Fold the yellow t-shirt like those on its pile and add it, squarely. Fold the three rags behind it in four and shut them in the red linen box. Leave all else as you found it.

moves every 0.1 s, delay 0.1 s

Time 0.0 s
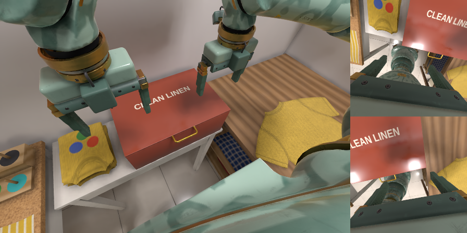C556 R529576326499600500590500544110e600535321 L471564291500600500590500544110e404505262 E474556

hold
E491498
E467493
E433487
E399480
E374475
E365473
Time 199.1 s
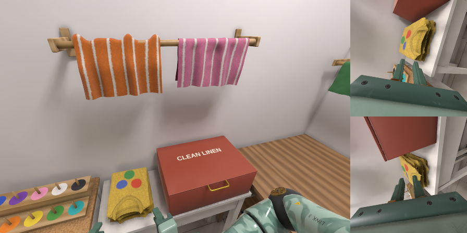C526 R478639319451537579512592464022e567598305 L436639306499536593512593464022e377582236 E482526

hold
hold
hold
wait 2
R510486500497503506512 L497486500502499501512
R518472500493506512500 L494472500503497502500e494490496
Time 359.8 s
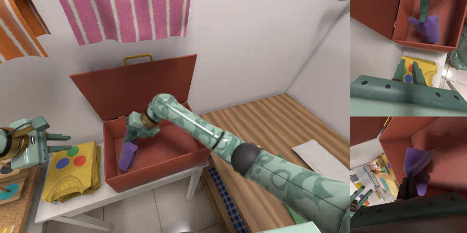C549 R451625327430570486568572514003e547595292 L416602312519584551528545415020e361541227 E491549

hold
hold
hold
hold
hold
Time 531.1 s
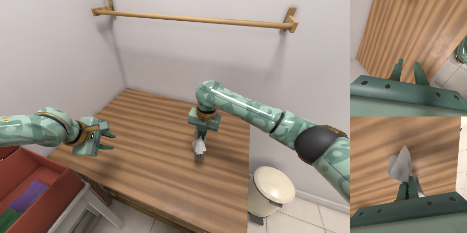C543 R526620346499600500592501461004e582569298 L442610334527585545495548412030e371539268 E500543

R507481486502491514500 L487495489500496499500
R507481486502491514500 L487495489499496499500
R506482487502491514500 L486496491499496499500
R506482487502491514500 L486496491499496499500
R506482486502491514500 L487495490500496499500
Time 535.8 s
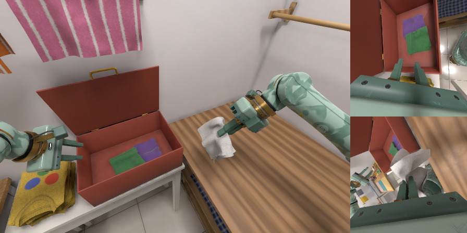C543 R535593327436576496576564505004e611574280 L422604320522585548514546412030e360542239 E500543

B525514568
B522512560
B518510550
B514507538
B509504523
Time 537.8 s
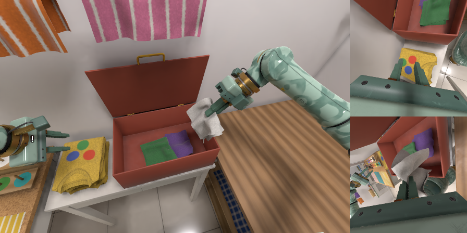C549 R526591331436576490576564512004e608572287 L414602313518585550523546414030e361540229 E494549

hold
hold
hold
hold
hold
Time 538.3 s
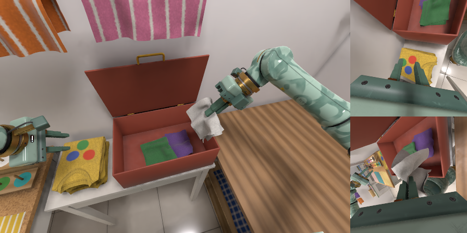C549 R526591331436576490576564512004e608572287 L414602313518585550523546414030e361540229 E494549

hold
hold
hold
R485501497
R469503494500499500500
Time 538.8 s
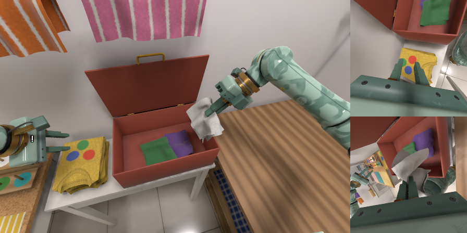C549 R524591331436576490575565512004e607572288 L413602313517585550523546414030e361540229 E494549

R461505492
R462506492500499500500
R463507492501499500500
R464508493501499500500
R464509493e473513508
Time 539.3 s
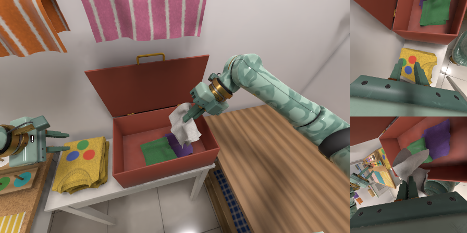C549 R504595327437577489576564514004e595576295 L414602313517585550523546414030e361540229 E494549

R464510493500499500500e471513507
R465510492
R466510493500499500500
R465511493501498500500
R464513493501498499500
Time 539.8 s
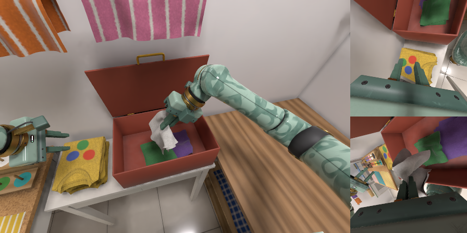C549 R485600324437577487575564515004e580581298 L414602313517585550523546414030e361540229 E494549

R464514493
R465515493501499499500
R466517492501498499500e467509498
R467518493501498498500e467509497
R469520493
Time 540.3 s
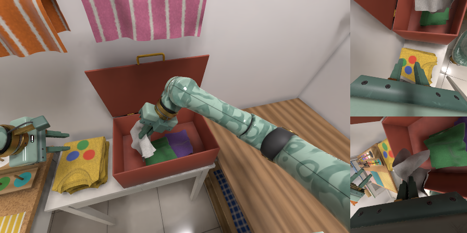C549 R467609321440579485576562518004e563585299 L414602313517585550523546414030e361540229 E494549

R472522493501499499500
R476524494501499499500
R479527494
R482531495
R486533495
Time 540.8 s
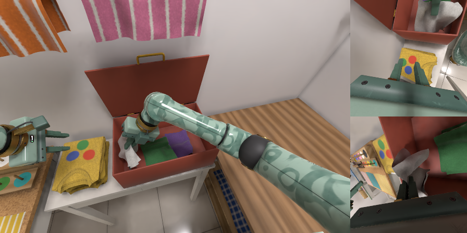C549 R454622318441580485577560520004e551590295 L414602313517585550523546414030e361540229 E494549

R492522497
hold
hold
hold
hold
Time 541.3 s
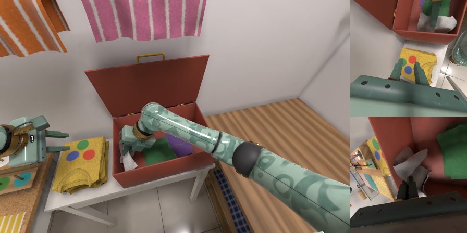C549 R452628317441580486577561519004e548592293 L414602313518585550523546414030e361540229 E494549

hold
hold
hold
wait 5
R502505502499500503500
R504511504498500507500
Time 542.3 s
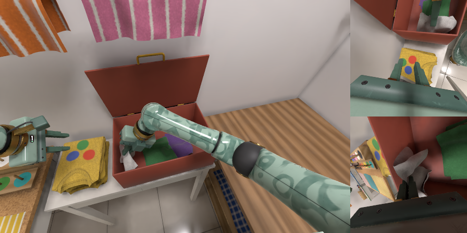C549 R452628317441579485577561519004e549592292 L414602313518585550523546414030e361540229 E494549

R507512505498500507500
R508508506499500506500
R509506507499500505500
R511506509499500504500
R513506509499500504500
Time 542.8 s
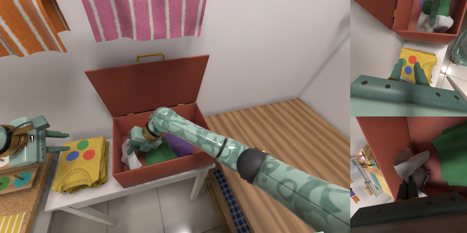C549 R456633321433572483570569518004e553596290 L414602313518585550523546414030e361540229 E494549

R513505509499500504500
R512506509499500503500
R512506509500500502500
R512507508500500501500
R512507508
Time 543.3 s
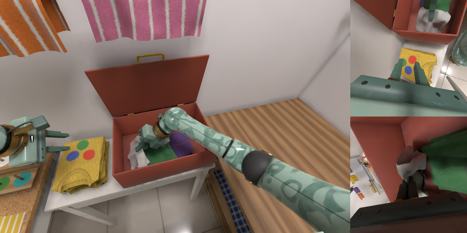C549 R462637326429568482566573517004e557597289 L414602313518585550523546414030e361540229 E494549

R512508508
R512509508
R512509508
R512508508
R512509508500500498500
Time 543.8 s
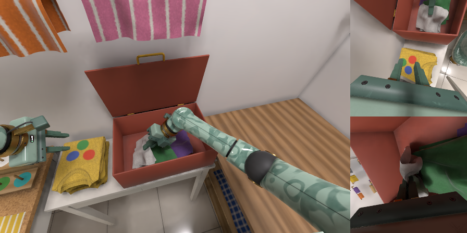C549 R469641330429568482566573517004e559597289 L414602313518585550523546414030e361540229 E494549

R511510507501500497500
R511511507502500496500
R512511507502500495500
R512511507501500495500
R511511506501500496500
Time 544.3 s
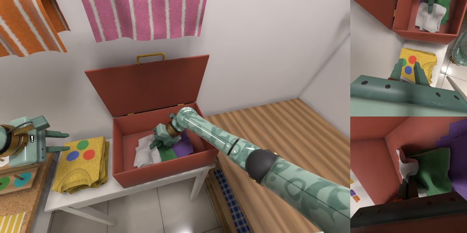C549 R475647334434573484571568518004e559596290 L414602313518585550523546414030e361540229 E494549

R507507503
hold
hold
hold
R500500500500500500513
hold
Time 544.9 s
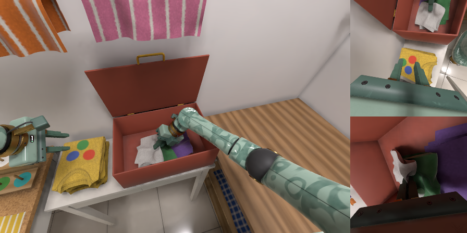C549 R477649335436575484573566518004e559596290 L414602313518585550523546414030e361540229 E494549

R500499500
hold
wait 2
R501499500
R506496501
R511491502
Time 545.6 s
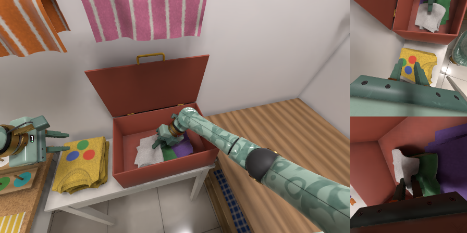C549 R477649335436575484573566518017e560596290 L414602313518585550523546414030e361540229 E494549

R514488503
R512486503
R511486503
R508485502
R506484501
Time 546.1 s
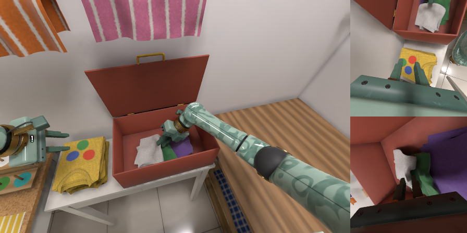C549 R483643337436575484573566518017e566594291 L414602313518585550523546414030e361540229 E494549

R505483501
R504482501
R502482500
R501488500
hold
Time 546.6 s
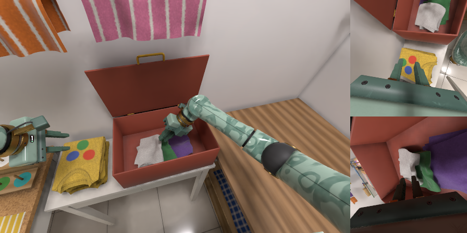C549 R485635337436575484573566518017e569592293 L414602313518585550523546414030e361540229 E494549

hold
R500499500
hold
hold
R501500496504493499540
R502500494507487498540
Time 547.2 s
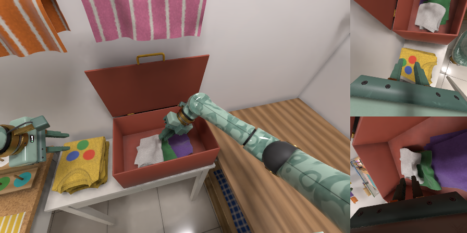C549 R486634337437576483572565522026e570591293 L414602313518585550523546414030e361540229 E494549

R502500493509484498533
R502500493509484498500
R502500493509484498500
R501501494509485498500
R501501495509485498500
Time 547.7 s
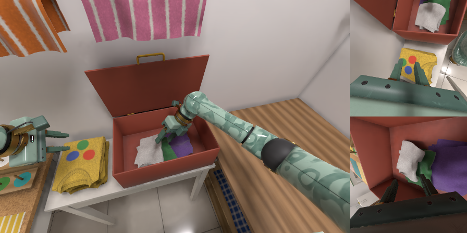C549 R486634334444580480565558549059e569590294 L414602313518585550523546414030e361540229 E494549

R500500496509484498500
R500500496509484498500
R500501496509484498500
R500501496508484498500
R499501497508484498500
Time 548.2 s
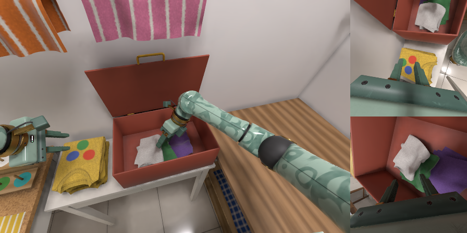C549 R486635331454586479547544576059e566589296 L414602313518585550523546414030e361540229 E494549

R499501498509485498500
R499501498509485498500
R498501498509484498500
R498501498509484498500
R498501498509484498500
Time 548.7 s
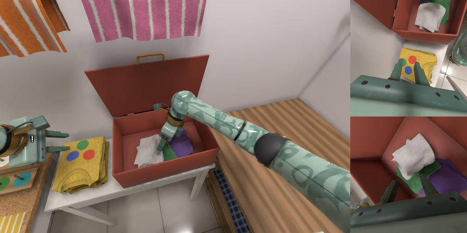C549 R485635330463591481524529593059e563588297 L414602313518585550523546414030e361540229 E494549

R498501499509485498500
R497502499509485498500
R497502499509484498500
R497502500509484498500
R497502500509485498500
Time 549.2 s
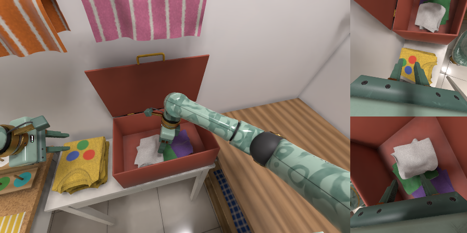C549 R484637330471595487497512599059e560587298 L414602313518585550523546414030e361540229 E494549

R497502499509485498500
R497503500508485499500
R496511500506489499500
R495521500504494499500
R496528501
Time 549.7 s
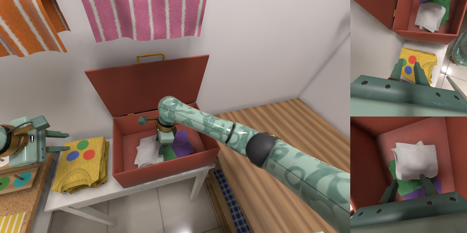C549 R482642330476597494476500597059e557588297 L414602313517585550523546414030e361540229 E494549

R498530501
R500520500
R500507500
hold
hold
hold
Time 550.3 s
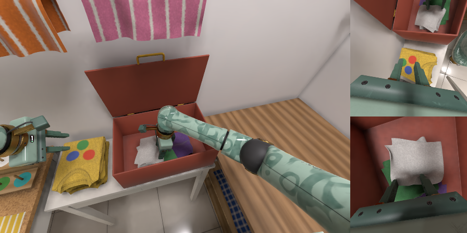C549 R481650331476597494476500597059e554591294 L414602313518585550523546414030e361540229 E494549

R501504500
R501508500
R500506499
hold
hold
hold
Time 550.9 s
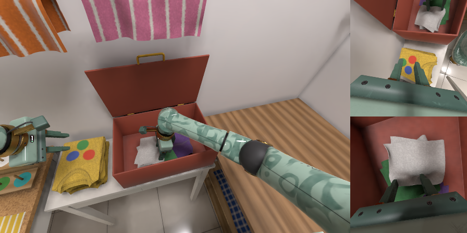C549 R481652331476597494476500597059e554591294 L414602313518585550523546414030e361540229 E494549

R500503500
R500505500
R500504500
hold
hold
R501502499
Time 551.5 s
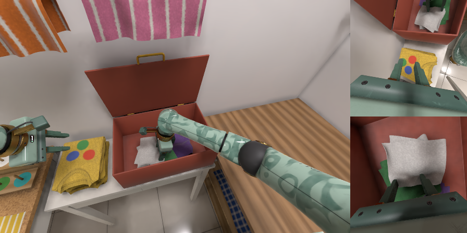C549 R481654331476597494476500597058e553592294 L414602313518585550523546414030e361540229 E494549

R501504499
hold
hold
hold
R500489500
R501476501
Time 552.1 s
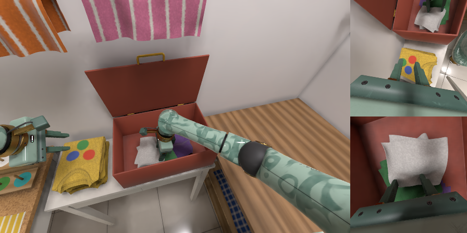C549 R481654331476597494476500597058e554592294 L414602313518585550523546414030e361540229 E494549

R502469501500500502500
R503469500499500503500
R505469500498499504500
R506469501498499505500
R509470501498500505500
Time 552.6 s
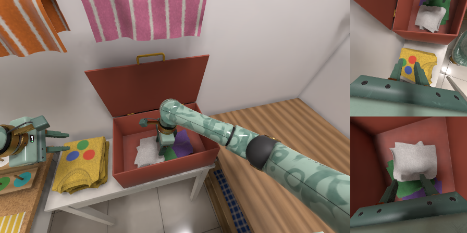C549 R483638331471596493475500597059e561588297 L414602313518585550523546414030e361540229 E494549

R511472500499500504500e516495502
R508482500499500503500
hold
hold
hold
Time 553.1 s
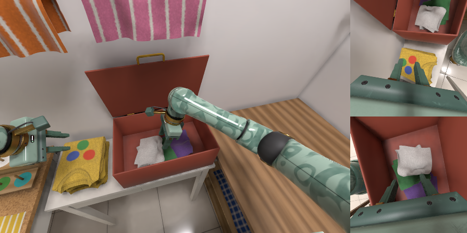C549 R486629331466594492476500597059e565587298 L413602313518585550523546414030e361540229 E494549

hold
hold
R488504502506500499493
R476508504512501498500
R469511504515501498493
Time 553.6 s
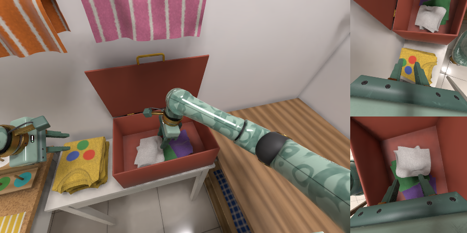C549 R481631332468595499476493597052e561588297 L413602313517585550523546414030e361540229 E494549

R470513504516501499500
R472514505516501499493
R474514506515501499500
R474516506514501499493
R475517505513501499500
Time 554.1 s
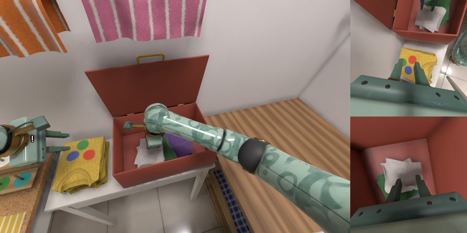C549 R467639335470592524477469592030e550591294 L414602313517585550523546414030e361540229 E494549

R476519505511501500493
R477520505509501500500
R479523506508501500493
R481522506507501500500
R488514503505500500494
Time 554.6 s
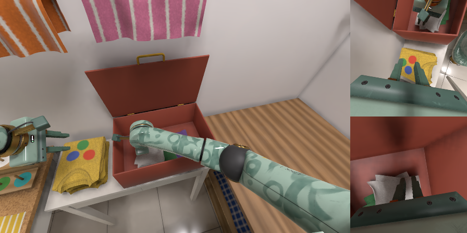C549 R457649338472588537478456587016e540591291 L414602313517585550523546414030e361540229 E494549

R495505500
R500500500501500501497
hold
R500500500500500500497
hold
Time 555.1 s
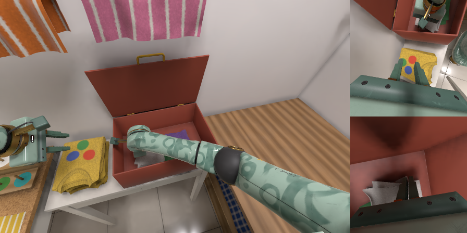C549 R454651339471587540478453586000e536591289 L414602313518585550523546414030e361540229 E494549

hold
R498501501
R495503503
R495504503
R497504502501500500500
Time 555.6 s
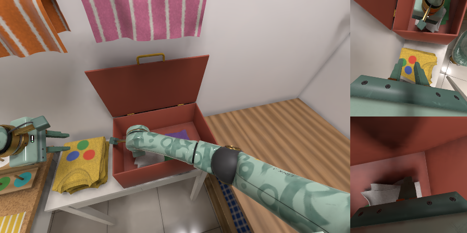C549 R453653340472587540478454586000e533590289 L414602313518585550523546414030e361540229 E494549

R499505501
R500506500
R500504499
hold
hold
